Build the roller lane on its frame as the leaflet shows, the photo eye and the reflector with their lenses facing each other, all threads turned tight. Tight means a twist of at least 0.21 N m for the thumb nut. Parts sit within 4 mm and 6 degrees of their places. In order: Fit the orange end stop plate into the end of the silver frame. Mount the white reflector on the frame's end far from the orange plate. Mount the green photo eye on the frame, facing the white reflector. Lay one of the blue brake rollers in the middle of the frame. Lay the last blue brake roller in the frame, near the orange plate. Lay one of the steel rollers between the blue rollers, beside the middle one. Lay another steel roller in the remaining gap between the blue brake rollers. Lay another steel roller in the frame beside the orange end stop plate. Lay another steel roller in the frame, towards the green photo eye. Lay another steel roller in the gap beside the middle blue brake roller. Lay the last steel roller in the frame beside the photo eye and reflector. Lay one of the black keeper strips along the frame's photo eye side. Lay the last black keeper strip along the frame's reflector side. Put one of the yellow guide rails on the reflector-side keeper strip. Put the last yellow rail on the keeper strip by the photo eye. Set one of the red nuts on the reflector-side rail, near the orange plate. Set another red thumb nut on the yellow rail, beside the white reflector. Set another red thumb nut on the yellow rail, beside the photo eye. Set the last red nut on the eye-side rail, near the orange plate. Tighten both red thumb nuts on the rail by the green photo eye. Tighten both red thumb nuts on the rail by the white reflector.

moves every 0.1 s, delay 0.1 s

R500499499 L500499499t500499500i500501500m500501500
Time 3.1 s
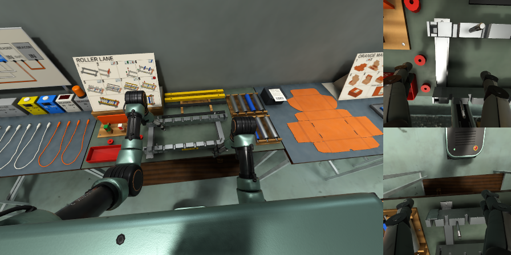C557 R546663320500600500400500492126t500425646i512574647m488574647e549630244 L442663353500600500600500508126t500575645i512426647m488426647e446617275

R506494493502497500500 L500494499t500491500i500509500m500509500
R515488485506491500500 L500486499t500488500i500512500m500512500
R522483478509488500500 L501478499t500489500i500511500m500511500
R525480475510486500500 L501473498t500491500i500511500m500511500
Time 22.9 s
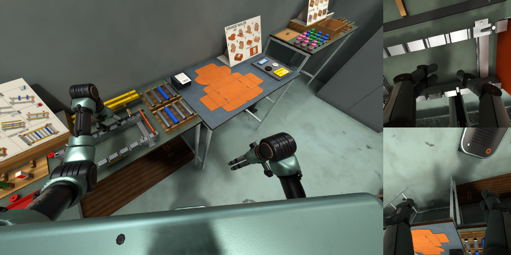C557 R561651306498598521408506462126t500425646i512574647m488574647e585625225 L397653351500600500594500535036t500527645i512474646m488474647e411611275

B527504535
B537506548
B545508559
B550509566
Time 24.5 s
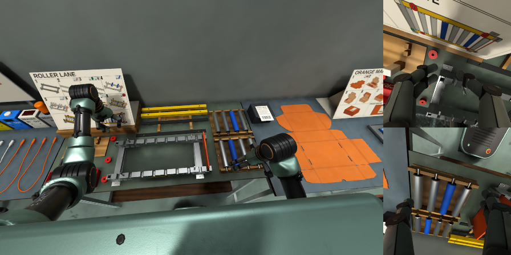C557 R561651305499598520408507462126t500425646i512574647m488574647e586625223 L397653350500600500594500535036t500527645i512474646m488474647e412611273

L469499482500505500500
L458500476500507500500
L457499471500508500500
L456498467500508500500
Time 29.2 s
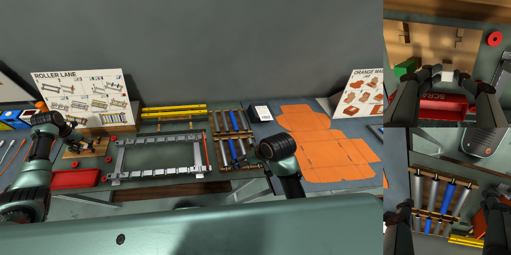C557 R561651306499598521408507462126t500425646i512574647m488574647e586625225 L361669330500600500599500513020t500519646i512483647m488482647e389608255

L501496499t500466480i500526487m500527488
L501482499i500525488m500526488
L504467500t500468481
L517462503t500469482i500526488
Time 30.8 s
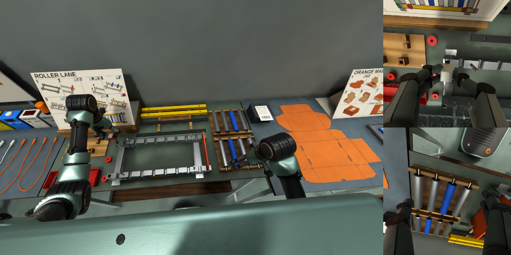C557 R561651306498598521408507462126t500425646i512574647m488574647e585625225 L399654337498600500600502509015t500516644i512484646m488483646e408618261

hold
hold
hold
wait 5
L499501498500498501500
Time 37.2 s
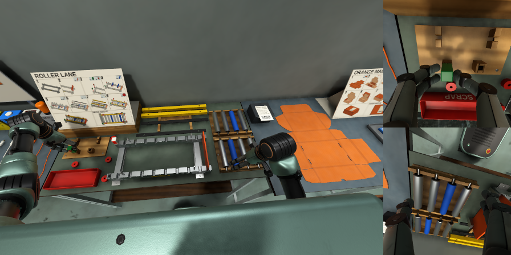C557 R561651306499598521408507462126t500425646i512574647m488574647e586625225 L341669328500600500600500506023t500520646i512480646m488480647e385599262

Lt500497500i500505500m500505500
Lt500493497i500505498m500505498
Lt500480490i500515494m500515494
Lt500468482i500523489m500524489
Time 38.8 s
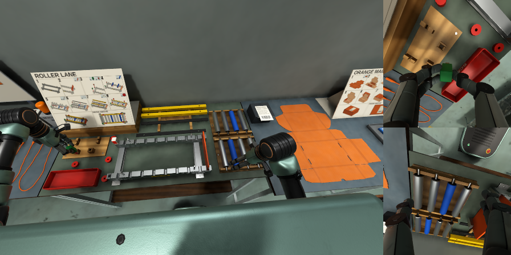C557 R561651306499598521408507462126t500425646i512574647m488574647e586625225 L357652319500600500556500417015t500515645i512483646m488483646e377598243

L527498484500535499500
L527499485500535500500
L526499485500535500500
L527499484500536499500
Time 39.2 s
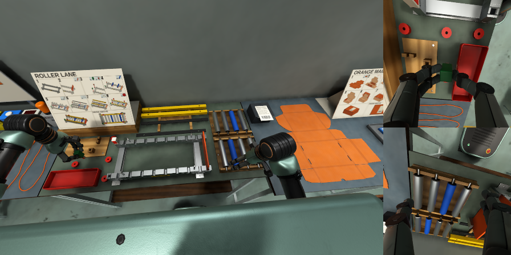C557 R561651306499598521408507462126t500425646i512574647m488574647e586625225 L369652313501600501506501400015t500515645i512483646m488483646e374596234

L527499484500536499500
L527499484501535499500
L527498484501535499500
L527498484500536499500
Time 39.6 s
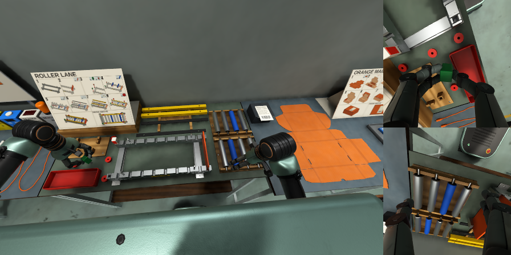C557 R561651306499598521408507462126t500425646i512574647m488574647e586625225 L380652306502600501455501411015t500515645i512483646m488483646e371592227

L527499485500536500500
L527499485501536500500
L527499484501536499500
L527499484500536499500
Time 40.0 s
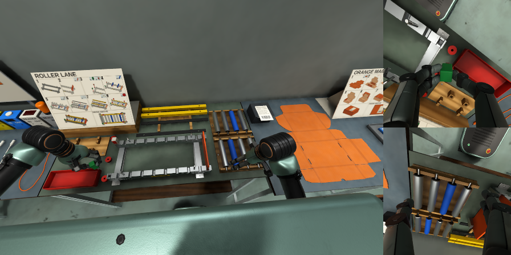C557 R561651306499598521408507462126t500425646i512574647m488574647e586625225 L391652300502600501416502446015t500515645i512483646m488483646e370590223

L526499484500533499500
L522501487501526500500
L516503490501516500500
L510506494500508500500
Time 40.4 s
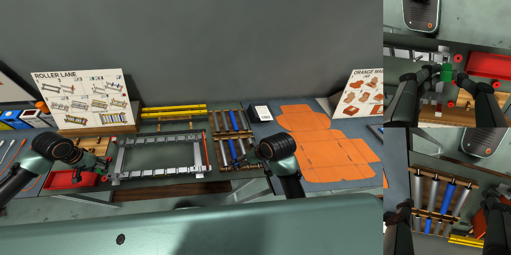C557 R561651306499598521408507462126t500425646i512574647m488574647e586625225 L401652294503600501401503487015t500515645i512483646m488483646e372591220

L505507497
hold
L500501499
hold
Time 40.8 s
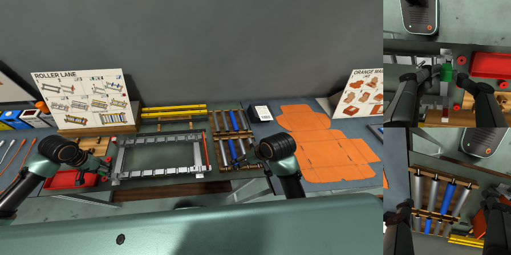C557 R561651306499598521408507462126t500425646i512574647m488574647e586625225 L403655293503600500400503491015t500515645i512483646m488483646e375597218

hold
Lt500469482i500527487m500528486
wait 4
L499500499
L498502498500500499500
L499504498
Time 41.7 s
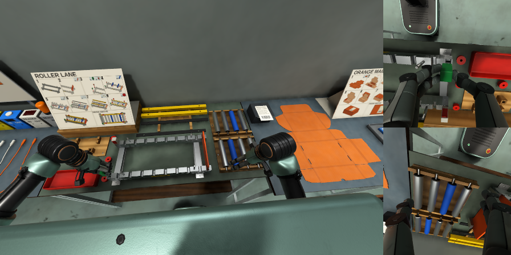C557 R561651306499598521408507462126t500425646i512574647m488574647e586625225 L402655293503600500400503491015t500515645i512483646m488483646e375596218

L500506499
L501508499
L501510499
L501511499
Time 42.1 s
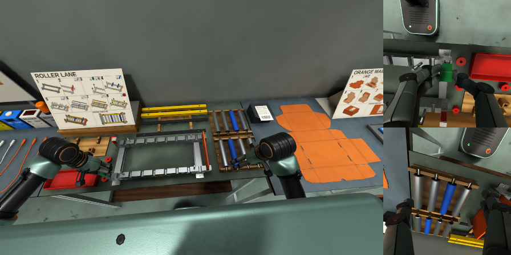C557 R561651306499598521408507462126t500425646i512574647m488574647e586625225 L402658293504600500401504491015t500515645i512483646m488483646e376598217

L501511499
L500507499
L501502499
hold
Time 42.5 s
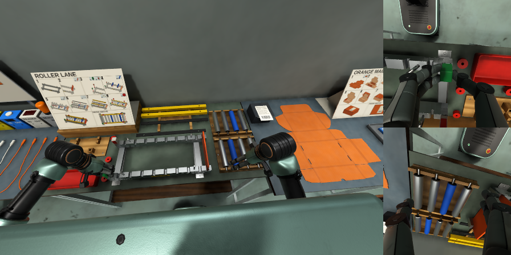C557 R561651306499598521408507462126t500425646i512574647m488574647e586625225 L402663293504600500401504491015t500515645i512483646m488483646e380603216

hold
R501500513499501500500t500504500i500496500m500496500 L500499499t500476488i500521491m500521491
R502500528498503500500t500512500i500488500m500488500 L501498499t500491497i500507498m500508498
R503500536497504501500 Lt500501500i500499500m500499500
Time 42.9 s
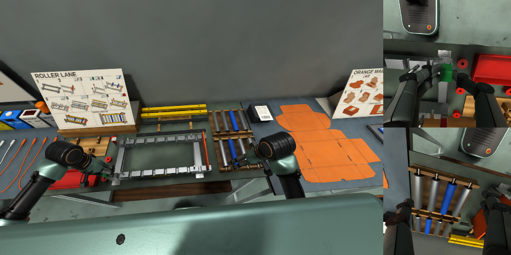C556 R561651309499598520407506463126t500426646i512573647m488573647e585626228 L402662294504600500401504491015t500515645i512483646m488483646e380603217

R503501537497504501500t500510499i500489499m500489499 Lt500502500i500498500m500498500
R504501537498504500500t500507499i500490499m500489499 Lt500503500i500497500m500497500
R504500537498504500500t500506500i500489500m500489500 L501496498t500503500i500496500m500496500
R503500538498504501500t500506500i500488500m500488500 L502482498502499500500t500509500i500493500m500493500
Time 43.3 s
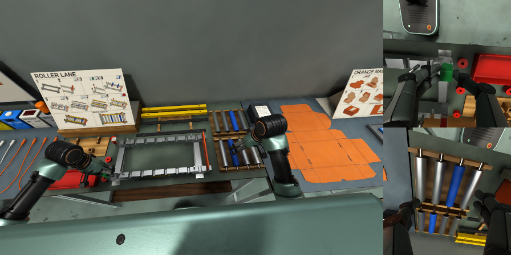C557 R562652324499599516405504468102t500439645i512558647m488558647e579628245 L402662293504600500401504491021t500518645i512480646m488480647e380603216

R503500538497504501500t500506500i500487500m500487500 L506470499504498501500i500495500m500495500
R503500534498504500500t500507500i500488500m500488500 L520475500506496501500
R503500530498504500500t500508500i500488500m500488500 L535488500508494501500
R503500526499503500500t500509500i500488500m500488500 L540494500508494502500m500499500
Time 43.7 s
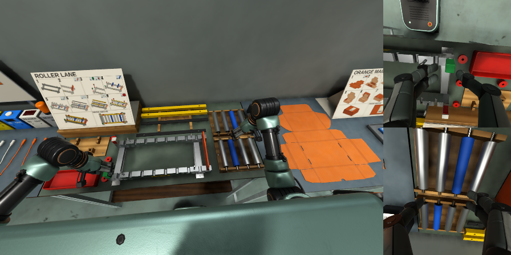C557 R564652340499599512404502474080t500446645i512544646m488544646e575626261 L406654293502600505401503488035t500526645i512475646m488475647e375595216

R504499523499503500500t500509500i500488500m500488500 L537494499508495502500
R503500520499502500500t500509500i500490500m500490500 L532495499507495501500
R502500520499502500500t500509500i500495500m500495500 L529497500506495501500
R502500524499503500500t500512500i500496500m500496500 L522498500504497501500
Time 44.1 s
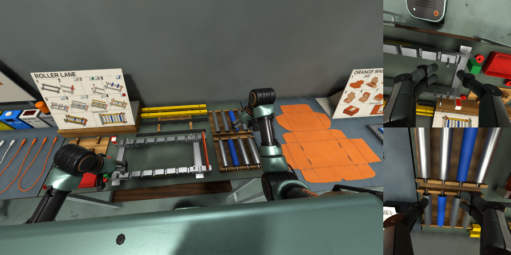C557 R564652351499600509403501478057t500457646i512531647m488531647e572623272 L421652294500598517402503480036t500527645i512474646m488474647e398617211

R503500532498504500500t500512500m500498500
R502500537498504500500t500503499i500496499m500496499 L502499499
R501500539498504500500t500513497i500488497m500488497 L499500499
R501504534498504500500t500503500i500498500m500498500
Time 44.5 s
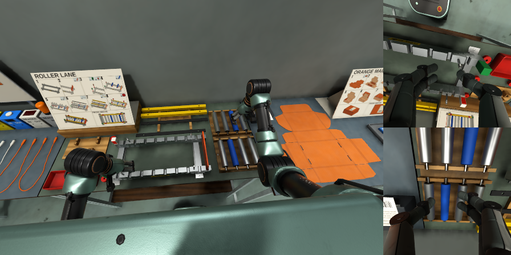C557 R565653364499600506402500483041t500469645i512527646m488527646e568617285 L426651294498598521403503477036t500527645i512474646m488474647e415624210

R502511527498504500500t500514497i500492498m500492498
R502517519498504500500t500498502i500506502m500506502
R502520512499503499500t500497501
R501520506500502499500t500494502
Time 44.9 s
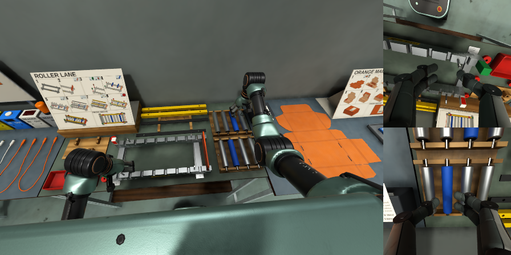C557 R566658377499600501401499488025t500478644i512520645m488520645e566607296 L427651294498598521403503477036t500527645i512474646m488474647e415624209

R500519502500502500500
R500514500
R500510499
R501506498
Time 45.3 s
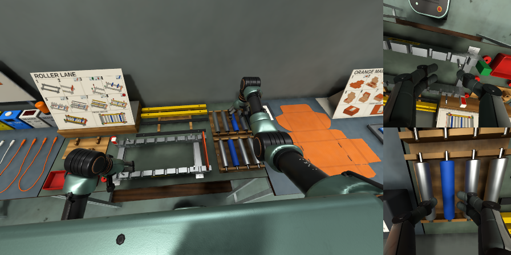C557 R566666379500600500400500491037t500472646i512526647m488526647e565605299 L427651294498598521403503477036t500527645i512474646m488474647e415624209

hold
hold
hold
hold
hold
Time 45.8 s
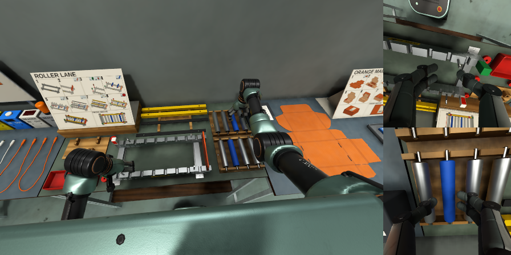C557 R566668379500600501400500491037t500472646i512526647m488526647e565605299 L427651294498598521403503478036t500527645i512474646m488474647e415624209

R500498498
hold
hold
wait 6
R499507500499500500500
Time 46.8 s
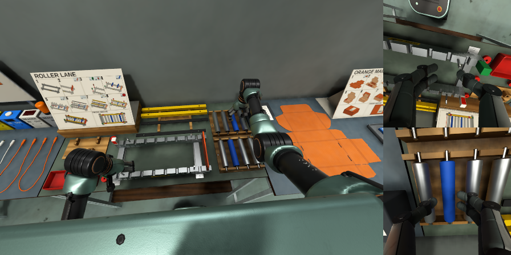C557 R566668378500600501400500491037t500472646i512526647m488526647e565605298 L427651294498598521403503477036t500527645i512474646m488474647e415624209

R498515501
R499519500 L500499499500499500500
R500516499
R500510499 L500499499
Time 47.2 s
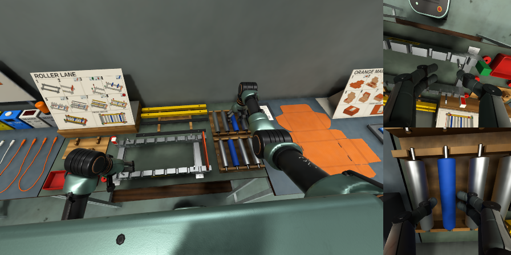C557 R566674379500600499400500491037t500472646i512526647m488526647e564603300 L427651294498598520403503477036t500527645i512474646m488474647e416624209

hold
R500500498m500501500
hold
hold
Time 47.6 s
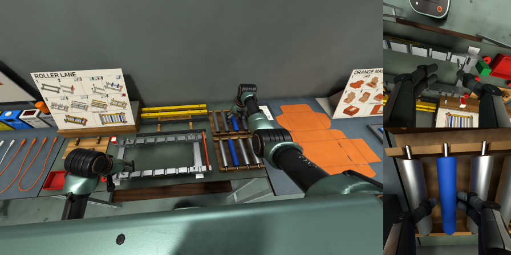C557 R566676379500600500400500491037t500472646i512526647m488526647e564603301 L427651294498598521403503477036t500527645i512474646m488474647e415624210

hold
Rt500504500i500495500m500496500
Rt500505500m500495500
Rt500505500i500494500m500495500
Rt500505500i500500499m500500499
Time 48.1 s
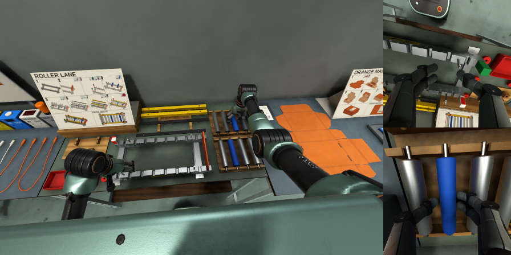C557 R566676379500600500400500491032t500475646i512524647m488524647e564603301 L427651294498598520403503477036t500527645i512474646m488474647e415624210

Rt500505500m500501500
Rt500512496i500489497m500489497
Rt500524489i500477493m500478493
Rt500532481i500469487m500469487
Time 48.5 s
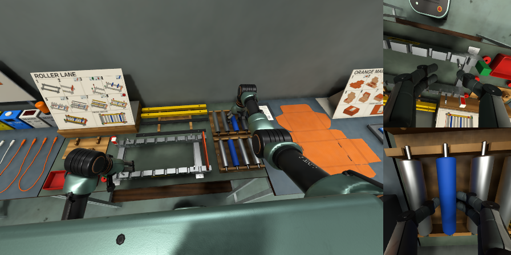C557 R566676379500600500400500491028t500479646i512524646m488524647e564603301 L427651294498598521403503477036t500527645i512474646m488474647e415624210

R500496499t500532482
R500485499t500532482i500470487
R500472499
R500463499
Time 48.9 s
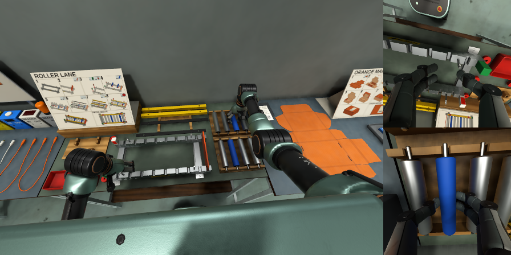C557 R566674379500600499400500491025t500480645i512522646m488522646e564603300 L427651294498598520403503477036t500527645i512474646m488474647e415624209

R500457499
R501454499
R501458499
R500474499
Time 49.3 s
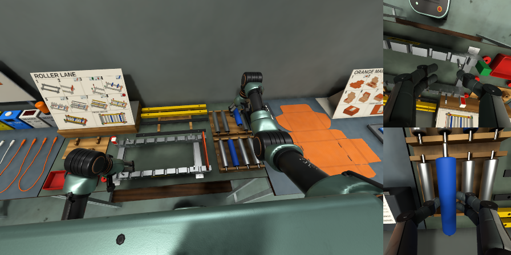C557 R566657379500600500400500491025t500480645i512522646m488522646e565604299 L427651294498598520403503477036t500527645i512474646m488474647e415624209

hold
R500498498
hold
R500498499
B494504506
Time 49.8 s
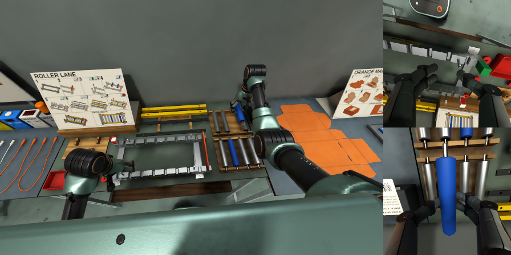C557 R566651379500600500400500491025t500480645i512522646m488522646e566603300 L427651294498598520403503477036t500527645i512474646m488474647e415624209

B483510518
B470517530
B459522541
B451527548
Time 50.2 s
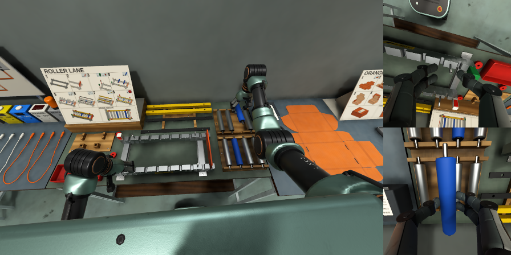C557 R565652377499600499400499491025t500480645i512522646m488522646e564603296 L426651292498598520403502477036t500527645i512474646m488474647e413624206

R496494494501500499500 B447529553
B445530556
B447529554
B452526549
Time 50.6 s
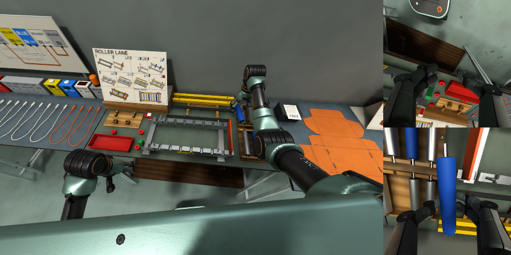C557 R566650379500600500400500491025t500480645i512522646m488522646e567604300 L427651294498598521403503477036t500527645i512474646m488474647e416624209

B458522542
B468517533
B480512521
hold
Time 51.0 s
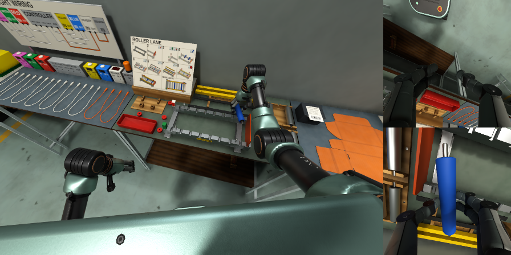C556 R566650379501600500400501491025t500480645i512522646m488522646e566603301 L427651295499598521403504477036t500527645i512474646m488474647e416625211

hold
hold
hold
hold
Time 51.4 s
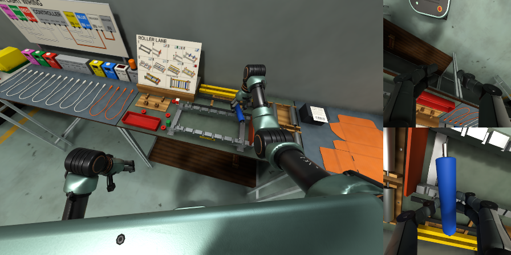C557 R566651379500600500400500491025t500480645i512522646m488522646e565603300 L427651294498598520403503477036t500527645i512474646m488474647e416625209

hold
hold
hold
hold
